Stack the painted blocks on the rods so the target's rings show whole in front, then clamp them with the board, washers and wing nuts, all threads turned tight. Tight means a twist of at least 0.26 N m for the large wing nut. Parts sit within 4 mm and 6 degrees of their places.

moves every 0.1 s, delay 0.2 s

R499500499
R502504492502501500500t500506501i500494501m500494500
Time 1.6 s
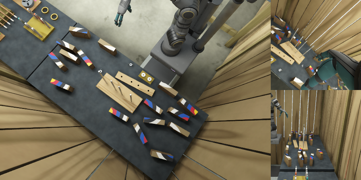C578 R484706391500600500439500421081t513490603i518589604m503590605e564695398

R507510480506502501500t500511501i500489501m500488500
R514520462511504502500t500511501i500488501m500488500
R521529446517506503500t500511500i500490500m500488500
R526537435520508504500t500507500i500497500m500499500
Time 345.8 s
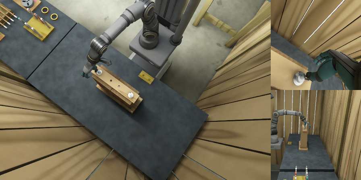C578 R438739328500600500423500437036t514518604i518567605m504566605e511699403

R517500500t498494500
R516500494t500493500
R514500490t501493500
R511500487t502493500
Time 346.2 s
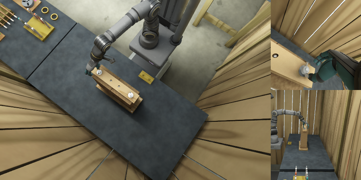C578 R442739330500600500423500437037t509517604i518567605m504566605e517698402

R506500484
R501500482t503496500
R496500482t504497501
R491500485t505499501
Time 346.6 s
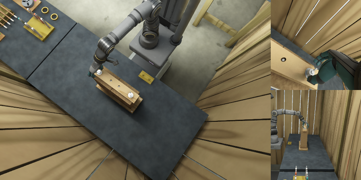C578 R445739326500600500423500437043t509511604i518567605m504566605e516698402

R487500488t506501501e472505500
R484500492
R482500496t506505500
R481500502t505507500
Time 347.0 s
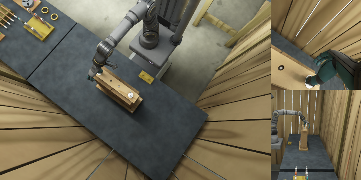C578 R443739321500600500423500437048t511506605i518567605m504566605e508700402

R482501507t503508500
R485501512t500509500
R488501516t497509499
R493500518t495507499
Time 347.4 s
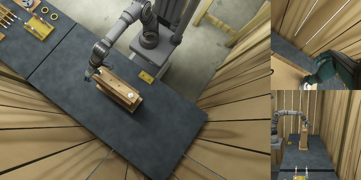C578 R438739322500600500423500437045t519510605i518567605m504566605e504701402

R498500519t494505499
R504500518t493503500
R509500515t493500500
R513500511t493498500
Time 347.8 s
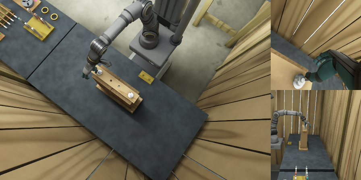C578 R437739327500600500422500437037t516517604i518567605m504566605e508699403

R515500507t495495500
R516501501t498494500
R516501496t500493501
R514500491t501493501
